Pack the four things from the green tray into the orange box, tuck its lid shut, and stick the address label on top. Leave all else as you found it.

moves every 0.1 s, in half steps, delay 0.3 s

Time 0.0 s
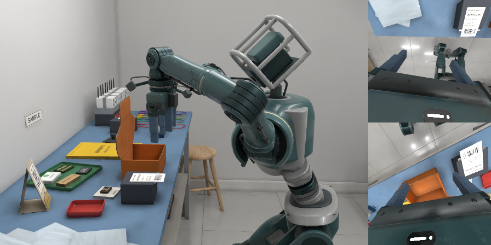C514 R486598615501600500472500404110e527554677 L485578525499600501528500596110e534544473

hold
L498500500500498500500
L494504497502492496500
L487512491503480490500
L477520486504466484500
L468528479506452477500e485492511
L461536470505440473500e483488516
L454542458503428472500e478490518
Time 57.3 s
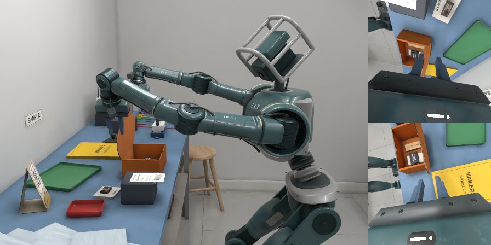C514 R446598691496583444400500507029e521569715 L440594601503593536400500507030e504573556

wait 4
L502502500
hold
L500500500
hold
hold
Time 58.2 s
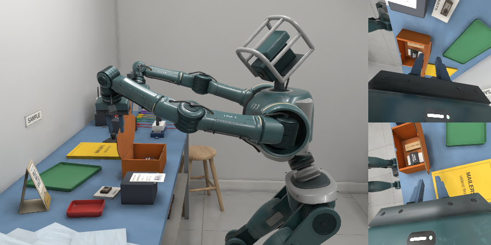C514 R446598691496583444400500507029e521569715 L440594602502594535400500507030e504572557

R501506492 L501506506498500500500
R504514480500500500494 L501516514498500498493
R503528472 L502530518
R501540468500498500493 L502544520500500500492
R499540472500498500497 L502542516
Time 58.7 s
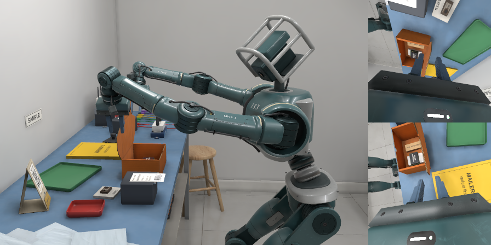C514 R446599690496583444400500507029e521569716 L441594603502594534400500507030e504572557

R498532478 L501532510
R499518488 L501516506
hold
hold
R500498500500500500493 L502500500500500500493
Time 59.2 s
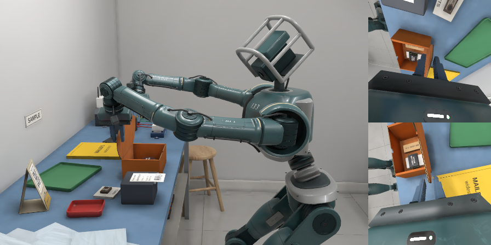C514 R446608683496583444400500506020e522574719 L441604607503594534400500507019e503578556

hold
R500500500500500500495 L500500500500500500494
hold
R500500500500500500497 L500500500500500500497
hold
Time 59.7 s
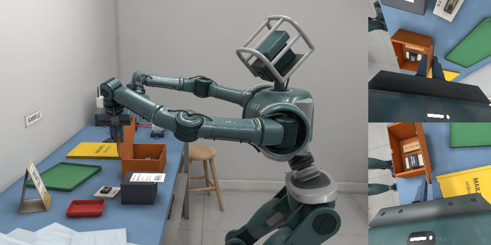C514 R446609682496583444400500506009e522574719 L441604607502594534400500507008e503578556

L500500500500500500497
R502500500500502500500
R504500500500506500497 L502500500500496500500
R506500499500510500500 L506500499500490498504
R508500499500516500500 L508500499500484498500
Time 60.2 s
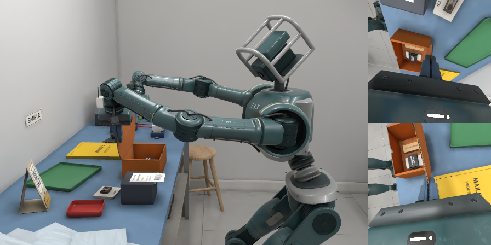C514 R446609682496583444400500507003e522574719 L441604607502594534400500507002e503578556

R512500499500522500504 L510500501500478500500
R516500496500528500500 L514500501500472500500
R518498494500532500500 L516500502500468498500
R520498494500536500500 L516500504500466498500
R519498492500538500500 L517500506500464498500
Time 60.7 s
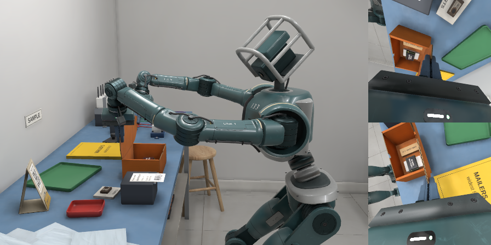C514 R448609682488583445402500522002e527574726 L443604607497594534400499492002e504580551

R519498488500538500500 L517500506500462498500
R517498486500538500500e530482521 L517500508500462498500
R517500486498538500500e526478516 L517500508500462498500
R517498484498536500500 L515500511500462498500
R515498485500536500500 L513500513500462498500
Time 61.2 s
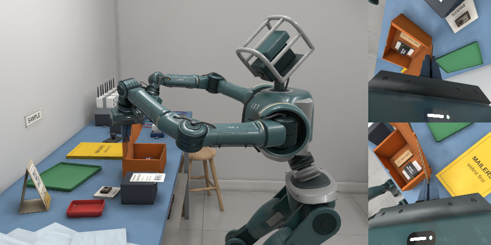C514 R454609680470583453416500554003e537572737 L447604608486594531409500459002e505583543

R512498483500538500500 L513500513500464498500
R512498481500538500500 L513500513500464498500
R512498481500538500500 L513500515500464498500
R510500481500536500500 L511500515500464498500
R508500479500536500500 L509500515500464498500
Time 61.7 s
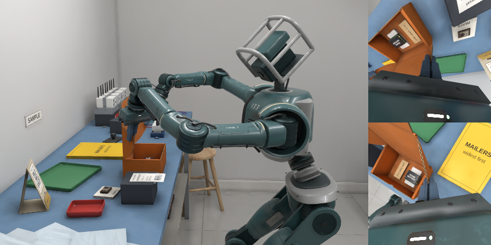C514 R458609676455583467441500581003e543566740 L451604610476594524429500429002e506583541

R506500479500538500500 L508500517500462500500
R504500480500538500500 L508500517500462500500
R504500478500538500500 L506500518500464498500
R502498478500538500500 L504500518500464498500
R500500478500536500500e476472460 L504500518500464500500
